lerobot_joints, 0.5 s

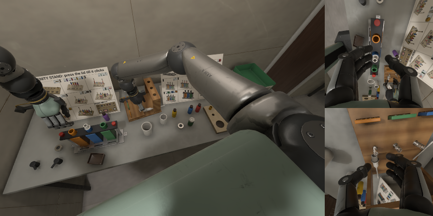R joints 85 7 -115 61 -73 -3 153, 617 -121 79, 8 -21 -97, 99 -9 10, 35, tips 0 -27 145, 23 25 146, 0 25 146, -23 25 147. L joints 116 34 -126 98 -67 17 -40, 558 231 252, 1 0 -100, 98 -19 1, 29, tips 0 24 145, 23 -22 147, 0 -23 147, -23 -22 146. Torso joints 828. Base. Head -26 55. Camera 122 -29 744, 51 -25 -82, -43 -90 0
{"right_j1.pos": 84.8, "right_j2.pos": 6.8, "right_j3.pos": -114.9, "right_j4.pos": 61.5, "right_j5.pos": -72.7, "right_j6.pos": -3.5, "right_j7.pos": 152.9, "right_grip.pos": 28, "right_thumb_x.pos": 0.0, "right_thumb_y.pos": -27.3, "right_thumb_z.pos": 144.7, "right_index_x.pos": 23.0, "right_index_y.pos": 25.2, "right_index_z.pos": 146.4, "right_middle_x.pos": 0.0, "right_middle_y.pos": 25.4, "right_middle_z.pos": 146.3, "right_ring_x.pos": -23.0, "right_ring_y.pos": 25.0, "right_ring_z.pos": 146.6, "left_j1.pos": 115.6, "left_j2.pos": 34.4, "left_j3.pos": -125.6, "left_j4.pos": 98.3, "left_j5.pos": -66.9, "left_j6.pos": 17.0, "left_j7.pos": -40.2, "left_grip.pos": 23, "left_thumb_x.pos": 0.0, "left_thumb_y.pos": 23.9, "left_thumb_z.pos": 145.3, "left_index_x.pos": 23.0, "left_index_y.pos": -22.1, "left_index_z.pos": 146.5, "left_middle_x.pos": 0.0, "left_middle_y.pos": -22.9, "left_middle_z.pos": 146.7, "left_ring_x.pos": -23.0, "left_ring_y.pos": -22.3, "left_ring_z.pos": 146.3, "t1.pos": 828.4, "forward.pos": 0.0, "left.pos": 0.0, "turn_left.pos": 0.0, "pan.pos": -25.6, "tilt.pos": 55.0}

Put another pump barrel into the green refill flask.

{"right_j1.pos": 80.4, "right_j2.pos": 10.6, "right_j3.pos": -116.2, "right_j4.pos": 62.5, "right_j5.pos": -68.3, "right_j6.pos": -6.9, "right_j7.pos": 151.3, "right_grip.pos": 27, "right_thumb_x.pos": 0.0, "right_thumb_y.pos": -27.1, "right_thumb_z.pos": 144.7, "right_index_x.pos": 23.0, "right_index_y.pos": 25.6, "right_index_z.pos": 146.4, "right_middle_x.pos": 0.0, "right_middle_y.pos": 25.3, "right_middle_z.pos": 146.4, "right_ring_x.pos": -23.0, "right_ring_y.pos": 25.0, "right_ring_z.pos": 146.2, "left_j1.pos": 115.6, "left_j2.pos": 34.4, "left_j3.pos": -125.6, "left_j4.pos": 98.3, "left_j5.pos": -66.9, "left_j6.pos": 17.0, "left_j7.pos": -40.2, "left_grip.pos": 23, "left_thumb_x.pos": 0.0, "left_thumb_y.pos": 23.9, "left_thumb_z.pos": 145.3, "left_index_x.pos": 23.0, "left_index_y.pos": -22.3, "left_index_z.pos": 146.5, "left_middle_x.pos": 0.0, "left_middle_y.pos": -22.5, "left_middle_z.pos": 146.6, "left_ring_x.pos": -23.0, "left_ring_y.pos": -22.4, "left_ring_z.pos": 146.2, "t1.pos": 828.4, "forward.pos": 0.0, "left.pos": 0.0, "turn_left.pos": 0.0, "pan.pos": -25.5, "tilt.pos": 55.0}
